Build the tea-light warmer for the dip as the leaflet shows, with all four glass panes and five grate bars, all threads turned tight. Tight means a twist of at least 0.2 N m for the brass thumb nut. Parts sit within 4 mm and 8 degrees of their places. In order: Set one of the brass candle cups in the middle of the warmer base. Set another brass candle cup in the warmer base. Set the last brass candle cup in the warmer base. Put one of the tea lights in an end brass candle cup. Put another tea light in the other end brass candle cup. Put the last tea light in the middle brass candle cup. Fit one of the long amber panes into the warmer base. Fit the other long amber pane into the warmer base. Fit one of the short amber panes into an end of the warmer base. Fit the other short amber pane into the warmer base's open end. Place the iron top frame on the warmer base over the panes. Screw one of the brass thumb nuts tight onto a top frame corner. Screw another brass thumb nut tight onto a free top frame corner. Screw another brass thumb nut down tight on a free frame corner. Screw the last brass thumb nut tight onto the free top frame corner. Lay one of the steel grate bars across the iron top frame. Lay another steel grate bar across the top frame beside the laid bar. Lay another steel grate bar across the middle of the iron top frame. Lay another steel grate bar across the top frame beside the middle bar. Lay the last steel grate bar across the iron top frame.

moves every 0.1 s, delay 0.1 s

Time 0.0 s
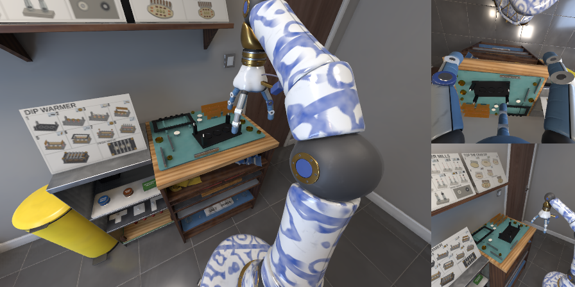C540 R524559354500600500400500500142t500418647i571541647m429541647e539538286

hold
R500498500
R500494500e500495500
R500489500e500488499
R500484500e500482499
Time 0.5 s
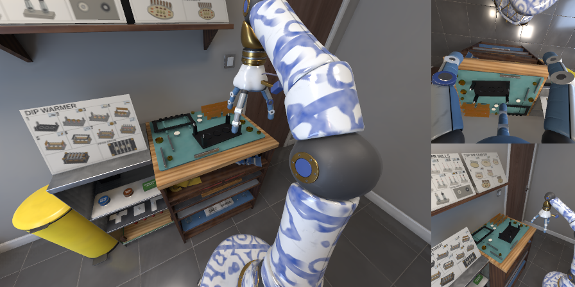C540 R524558354500600500400500500142t500418647i571541647m429541647e539539286

R500479500e500480500
R500474500e500480503
R500473500e500480504
R500477500e500479502
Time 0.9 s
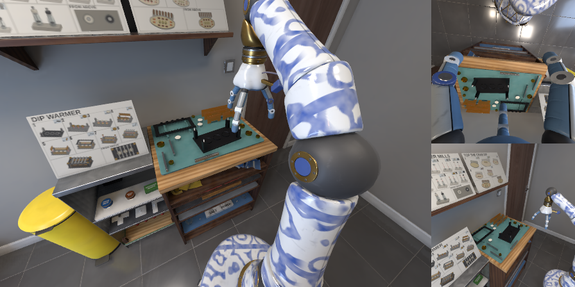C540 R524557354500600500400500500142t500418647i571541647m429541647e539539287

R500479500e500479500
R500479500e500479500
R500478500e500479500
R500478500e500478500
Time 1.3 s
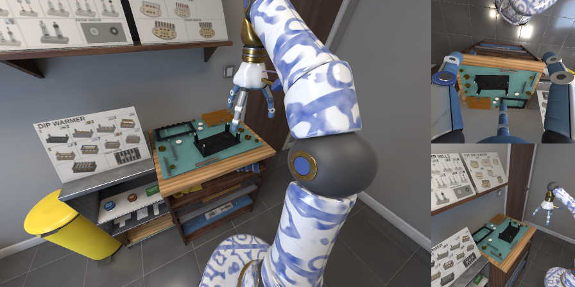C540 R524557354500600500400500500142t500418647i571541647m429541647e539538287

R500479500e500478499
R500479500e500479500
R500478500e500479500
R500478500e500478500
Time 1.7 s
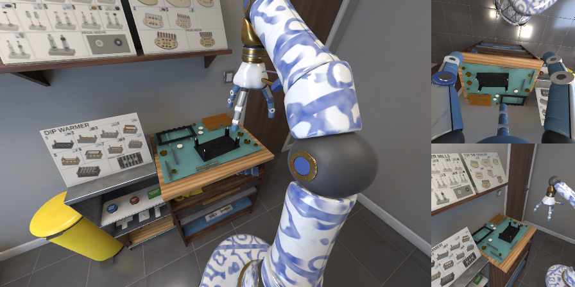C540 R524557354500600500400500500142t500418647i571541647m429541647e539539287

R500479500e500478499
R500478500e500478500
R500478500e500478500
R500479500e500478499
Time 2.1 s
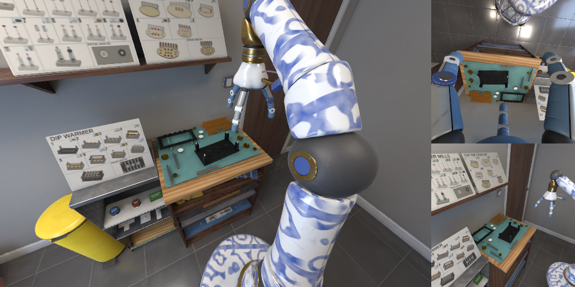C540 R524557354500600500400500500142t500418647i571541647m429541647e539539287

R500479500e500479500
R500479500e500479500
R500481500e500479498
R500485500e500478495
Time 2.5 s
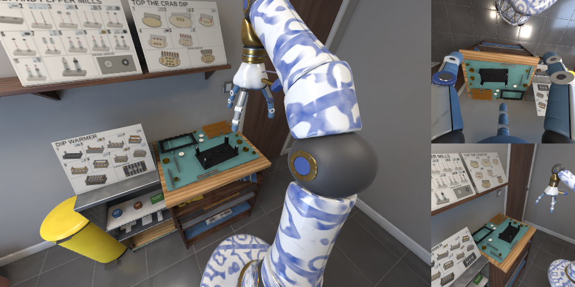C540 R524557354500600500400500500142t500418647i571541647m429541647e539539287

R501491500e500484496
R501496500
hold
hold
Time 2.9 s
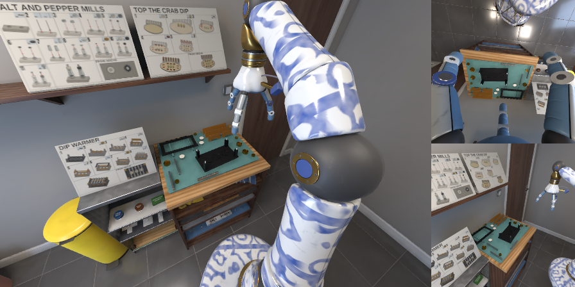C540 R524559354500600500400500500142t500418647i571541647m429541647e539538285

hold
hold
B502500502
B507500507
B514501514
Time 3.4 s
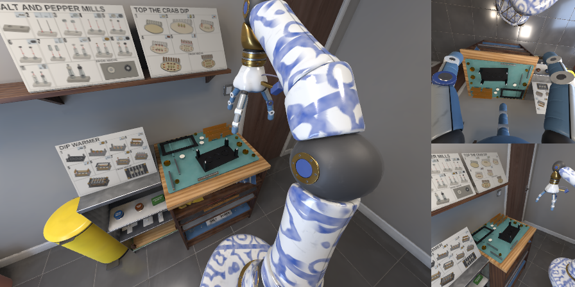C540 R524559354500600500400500500142t500418647i571541647m429541647e539538286

B521501521
B527502527
B532502533
B537502538
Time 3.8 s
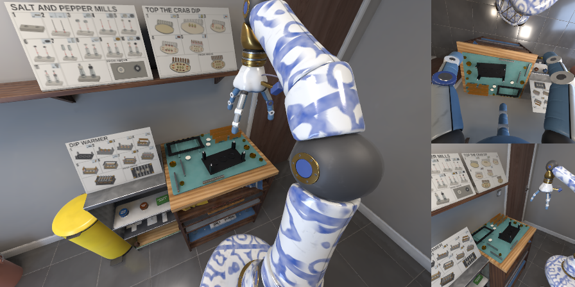C540 R524559354500600500400500500142t500418647i571541647m429541647e539538284

B541503542
R500500501 B543504543
B545503545
B545503546
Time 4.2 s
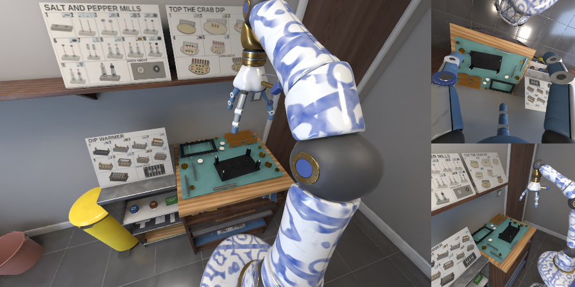C540 R524559354500600500400500500142t500418647i571541647m429541647e539538283

B545503546
B542503542
B539503539
B535503536
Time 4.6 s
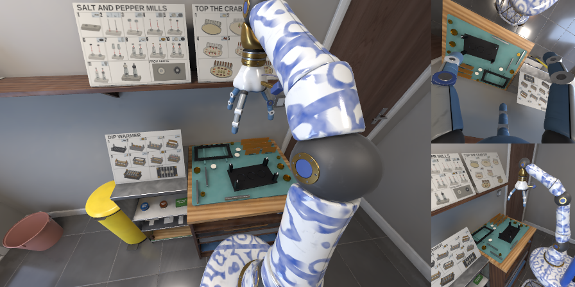C540 R524559354500600500400500500142t500418647i571541647m429541647e539538285

B530502531
B523501523
B517501517
B510501510
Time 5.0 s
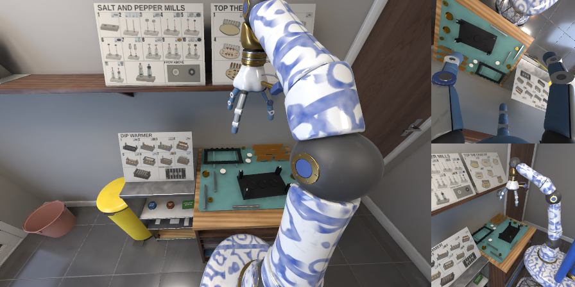C540 R524559354500600500400500500142t500418647i571541647m429541647e539538285

hold
hold
hold
hold
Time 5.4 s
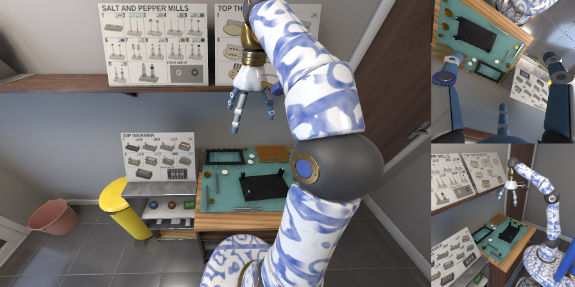C540 R524559354500600500400500500142t500418647i571541647m429541647e539538286

R497509504500499500500t500502500i499499500m501499500
R493520507500497500500t500507500i494497500m506497500
R488532512500495500500t500512500i490494500m510494500
R485541515500494500500t500511500i490495500m510495500
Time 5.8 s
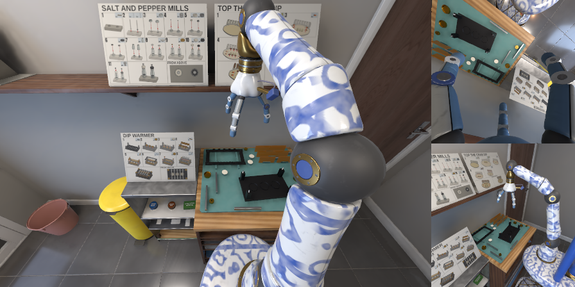C540 R522565356501600500400501497138t500423647i567539647m433539647e538538285

R484546517500493500500t500509500i491495500m509495500
R483548517501493500500t500506500i491495500m509495500
R483548518501493501500t500505500i491494500m509494500
R483549518501493501500t500505500i491495500m509495500
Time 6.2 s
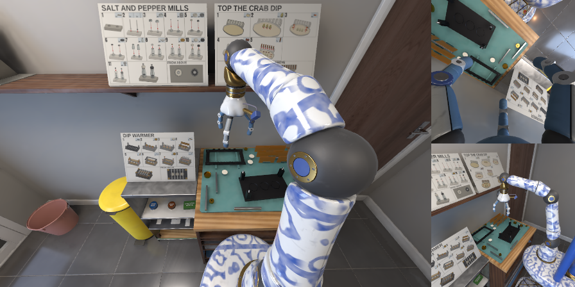C540 R516584363501600499401501487112t500435647i555532647m445532647e538538287

R483549518501493500500t500506500i491495500m509495500
R482548517501493500500t500507500i491495500m510495500
R482548517501493501500t500508500i497498500m503498500
R483549518501493501500t500508500i496498500m504498500
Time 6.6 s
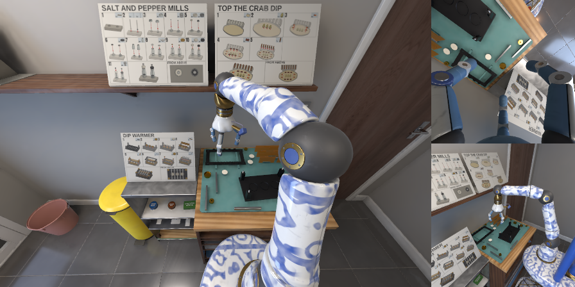C540 R508605370501600499403501477091t500442647i545526647m456526647e538541294

R483549518501493500500t500508500i497498500m503498500
R483548518501493500500t500500499i495497499m505497499
R482549518501493500500t500512498i479488495m521488495
R483549518501493501500t500503500i499500500m500499500
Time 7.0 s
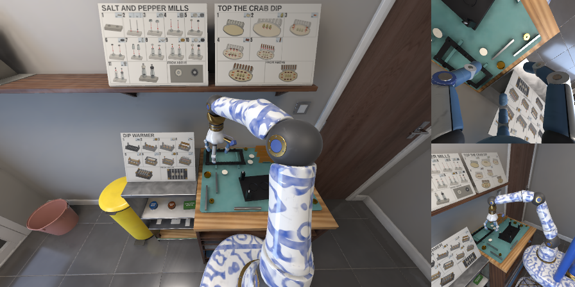C540 R501626378501600499406500467080t500449647i540523647m460523647e537546306

R483549518501493501500t500512499i491495499m509495499
R484548517501493500500t500498501i510506502m490506502
R485546515501494500500
R487546514501495500500i508504501
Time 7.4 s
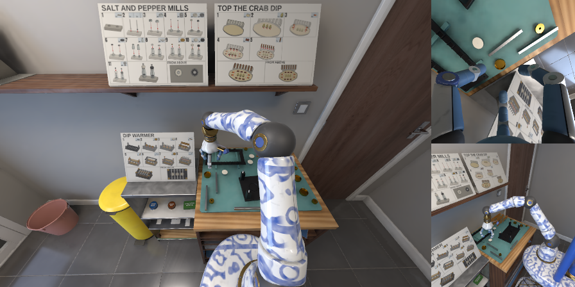C540 R494646385501600499410500457067t500457646i535521646m465520646e534556319

R489544512501495500500
R490543511501496501500t500499500
R492542509501497501500
R495540507501498500500
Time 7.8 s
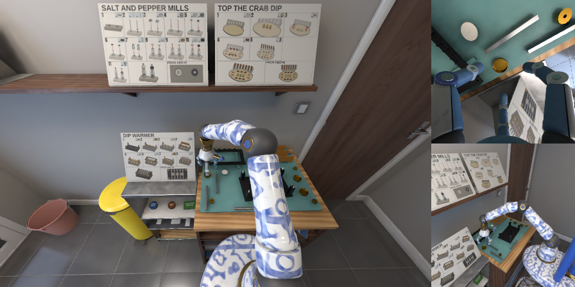C540 R490665390500600499413500451077t500453647i541523647m459524647e531567328

R497534504
R498526501501499500500
R500513500
R500504500
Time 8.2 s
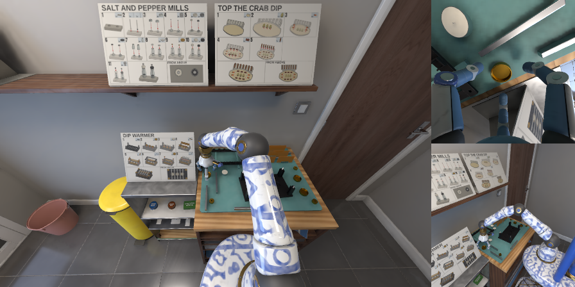C540 R489678391501600499414500450078t500453647i541523647m459524647e528574334

hold
hold
R501504501t500503500i497499500m502498500
R501509502t500509500i493496500m507496500
R501510503t500512500i490494500m510494500
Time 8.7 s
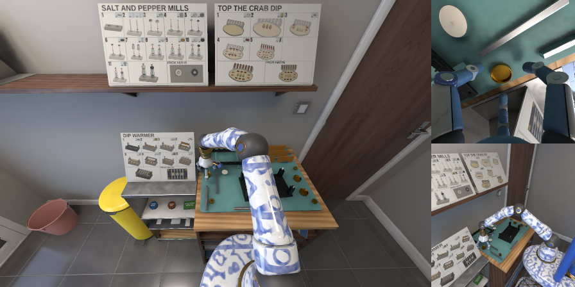C540 R489679392501600500414500450077t500453647i540523647m459524647e528575334

R500508502t500512500i489494500m511494500
Rt500513500i489494500m511494500
R500501500t500512500i489494500m511494500
Rt500503499i496498499m504498499
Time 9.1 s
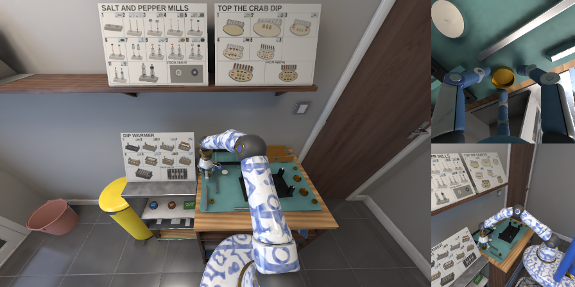C540 R489683393501600500414500450050t500468647i529517647m471517647e528578335

Rt500505498i493496497m507496497
Rt500509496i488493495m511493495
R500498500t500511496i487492494m513492494
R501490500i488493495m512493495
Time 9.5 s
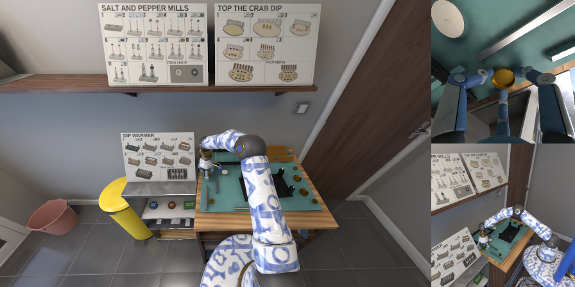C540 R489683393501600500414500450039t500473646i524514646m475514646e528578335

R503481499
R510473497
R518468496
R527469494500501500500
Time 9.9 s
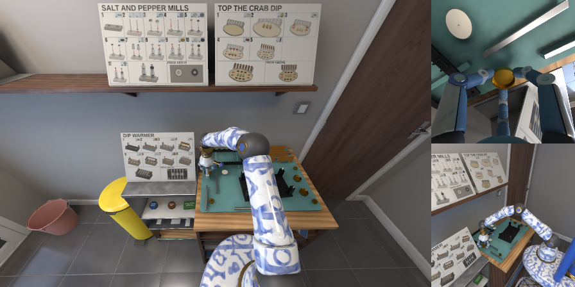C540 R491676392501600500414501450038t500473646i524514646m476514646e530573333

R533474491e524478484
R540479490500501500500
R546482489
R549485488499502500500
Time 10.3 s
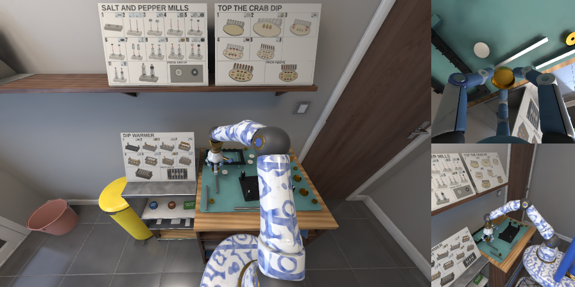C540 R504664389500600501413501451038t500473646i524514646m476514646e539563326

R550487488
R551488488
R552489487500501499500
R552489486500502499500
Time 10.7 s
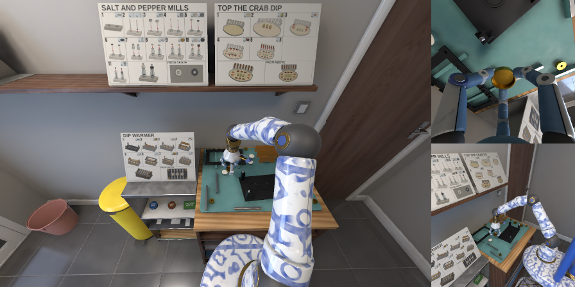C540 R525659383500600501412500452038t500473646i524514646m476514646e549556317

R552489487499502500500
R551490488499502500500
R550493488
R549500487
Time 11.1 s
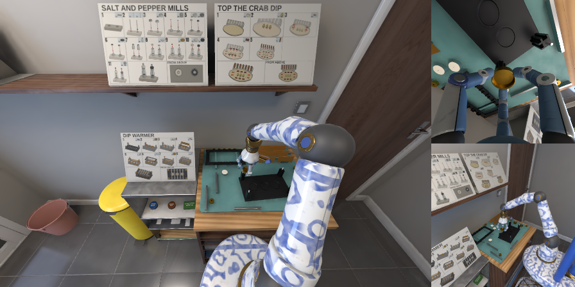C540 R547654378500600501411500455038t500473646i524514646m476514646e557551308

R546508488500501500500
R539519491500502500500
R531528492
R521534495500501499500
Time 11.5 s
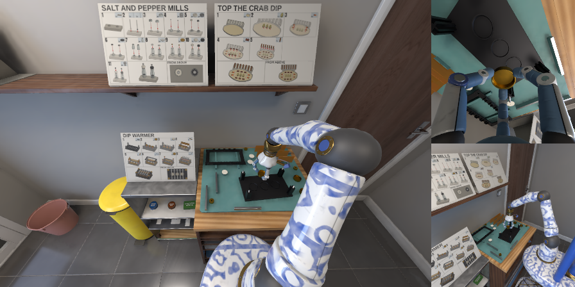C540 R567659372500600501410500457038t500473646i524514646m476514646e566552305

R513536497
R506532498
R502524499
R500513500
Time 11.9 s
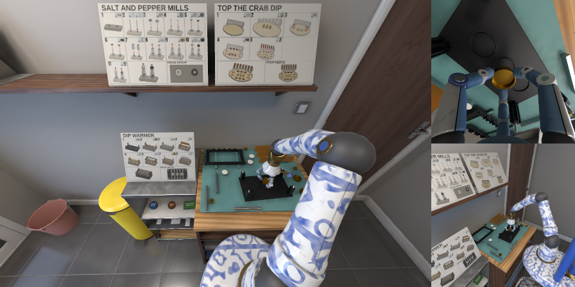C540 R572672371500600500410500457038t500473646i524514646m476514646e570557309

hold
hold
hold
hold
R500503499
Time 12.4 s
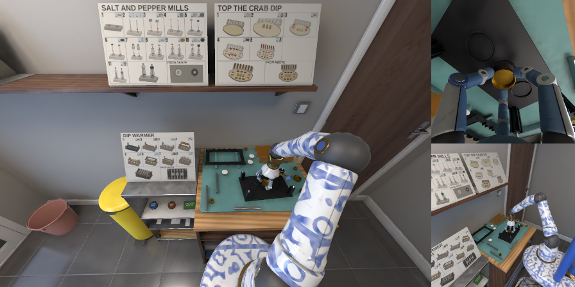C540 R572676371500600501410501457038t500473646i524514646m476514646e570558311

R500507498
R500508498
R500507499
R499504500
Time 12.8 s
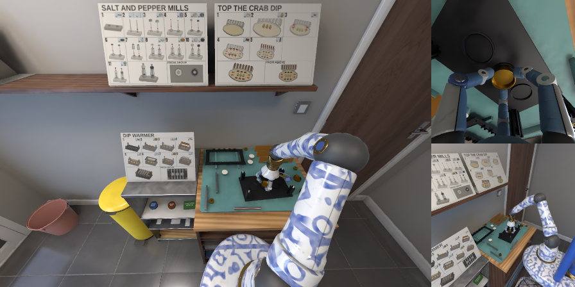C540 R572678370500600501410501457038t500473646i524514646m476514646e570559311

hold
R500501500
hold
Rt500507498i491495497m509495497
Rt500502499i497498499m503498499
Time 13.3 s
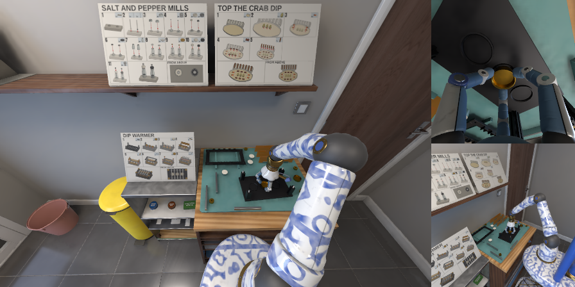C540 R572679370500600500410501457038t500473646i524513646m476514646e571559312

Rt500499500i501500500m499500500
Rt500499500i501501500m499501500
Rt500499500i502501500m498501500
Rt500498500i503502501m499501500
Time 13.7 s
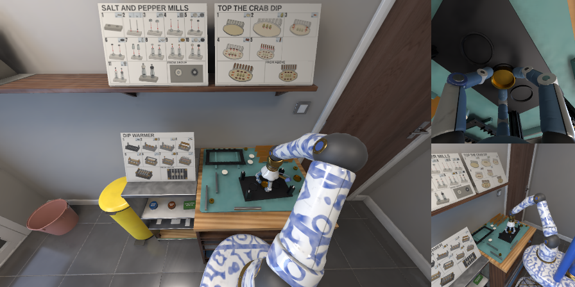C540 R572679370500600500410501457042t500471646i524514645m474515646e571559312

Rt500494500i507504501m496503500
Rt500488500i514508501m490506500
Rt500484500i519511501m486508500
Ri512507500m490506500
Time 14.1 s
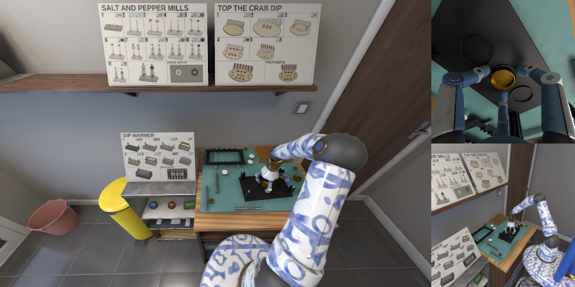C540 R572679370500600501410501457058t500463646i533518646m467518646e571559312

Rt500489500i506504500m494504500
Rt500489500i501501500
Rt500488501
Rt500493501
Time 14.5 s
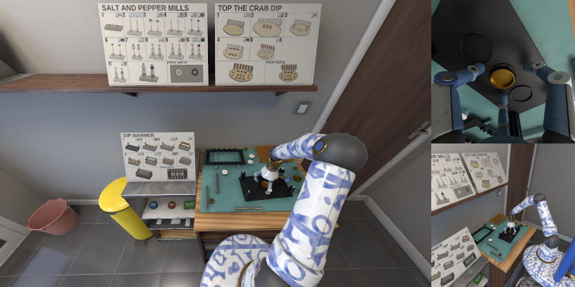C540 R572679370501600501410501457078t500453646i541524646m460523646e571559312

R500499500t500497501
R501490500t500499500
R504479500t500502500
R513469498500501500500t500504500
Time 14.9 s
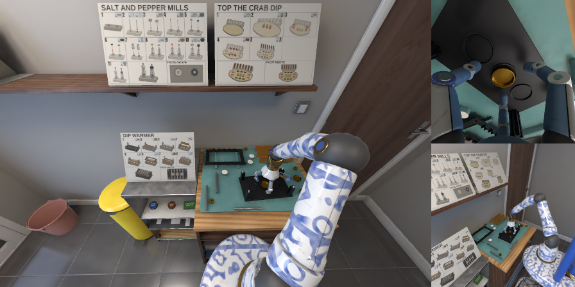C540 R573676370501600501410501457081t500448647i542524646m459524646e570559311

R524466496
R537470494499502500500
R545477492
R550484492499502500500
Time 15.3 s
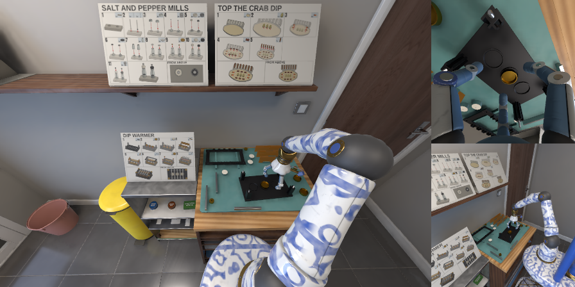C540 R587662368501600500409501459079t500452647i541524646m459524646e573554302

R552489492499503500500
R553496492499503500500
R553501491500503500500
R550509491
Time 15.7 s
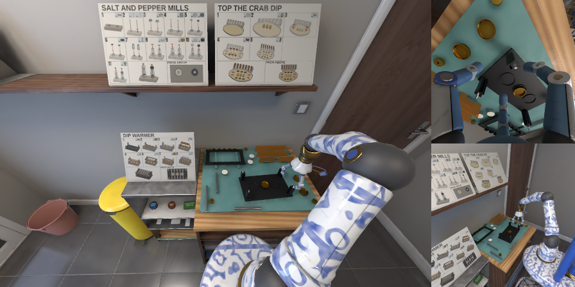C540 R606660364500600499407500462079t500452647i541524646m459524646e579556299

R545517492500502499500
R535528495
R524535496500501499500
R512534498
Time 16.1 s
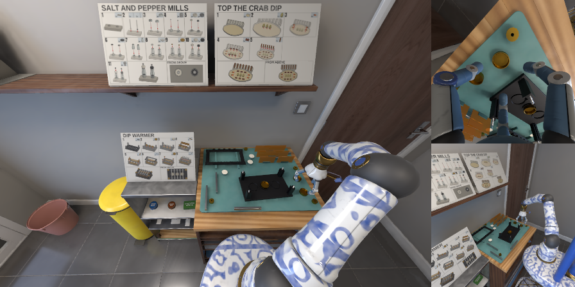C540 R623669361500600499406500465079t500452647i541524646m459524646e589564300

R504526499
R501514500
R500505500500501500500
hold
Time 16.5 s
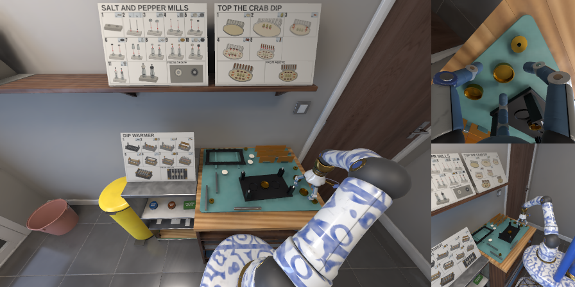C540 R626678361500600499406500465079t500452647i541524646m459524646e593570302

hold
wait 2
R499499501
hold
hold
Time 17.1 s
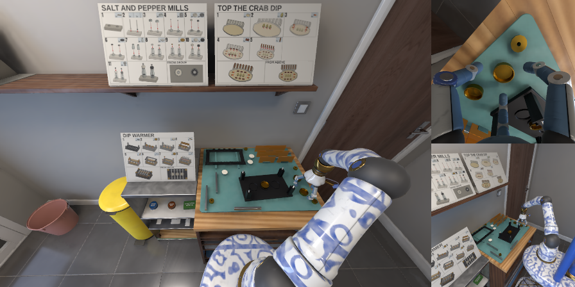C540 R625678361500600499406500466079t500452647i541524646m459524646e593570303

hold
R500505500t500506500i495497501m505497501
R499510499501500499500t500511500i490494501m510494501
R499512499t500512500i490494500m510494500
R500510499t500512500i489494500m511494500
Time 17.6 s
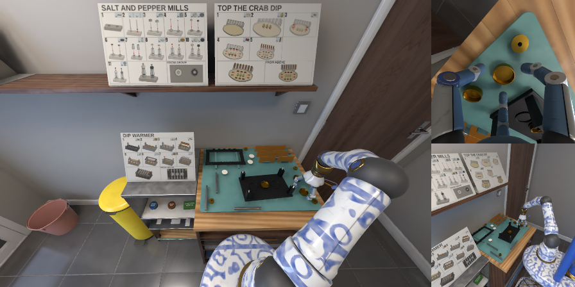C540 R625680361501600500406501466065t500460647i536521647m465520647e593570303

Rt500513500i489494500m511493500
Rt500511500i489494500m510494500
Rt500504499i495497499m505497499
R500500500t500506497i492495496m509495496
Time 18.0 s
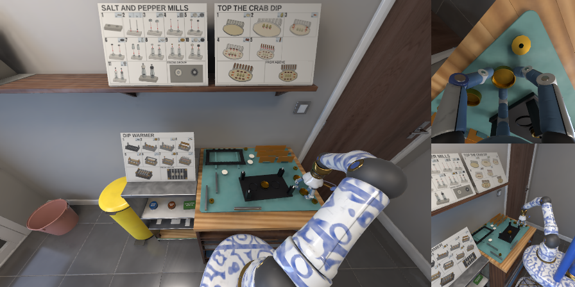C540 R625682361501600500406501466040t500472647i525514647m475514648e593571304

Rt500510496i488493494m513493494
R500498500m512493495
R499490500m512493495
R497480500t500510496i487493495m513493494
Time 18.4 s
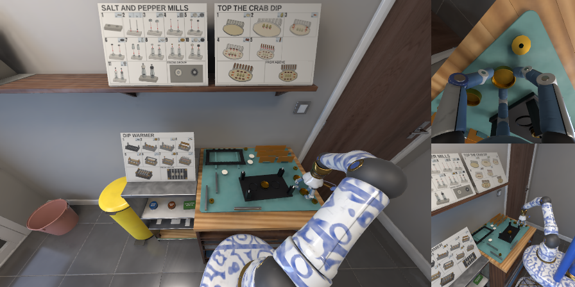C540 R625682361501600500406501466038t500473646i524514646m476513646e593571303

R493471502
R487466504500501500500
R479465506
R472467508500502501500
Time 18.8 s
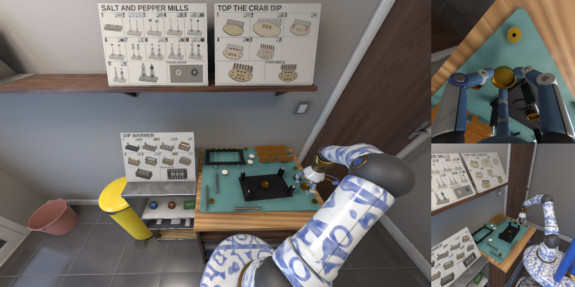C540 R620668362501600500406501466038t500473646i524514646m477513646e587563300

R465470510499503501500
R458473512499503501500
R455481513500503500500
R454490513500503500500
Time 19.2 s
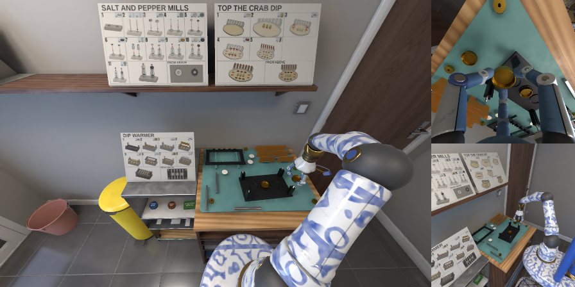C540 R606657367501600500405501470038t500473646i524514646m477513646e580557300

R460508512
R468524510500502501500
R479534506
R488536503
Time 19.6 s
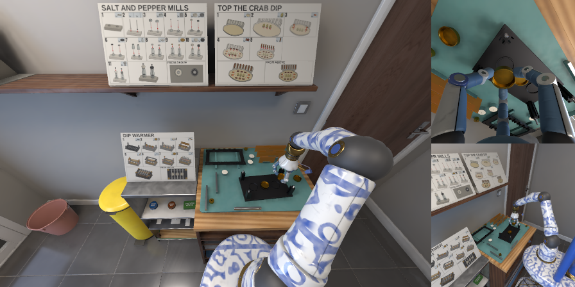C540 R590663371501600500404501473038t500473646i524514646m477513646e574555304

R495532501
R498525500
R500513500
R500504500
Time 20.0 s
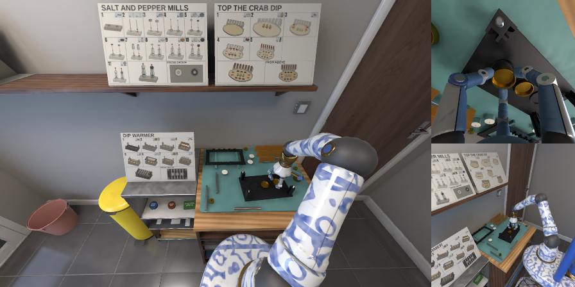C540 R588676372501600500404500473038t500473646i524514646m477513646e576561310

hold
hold
R501503500
R502506500
R501507500
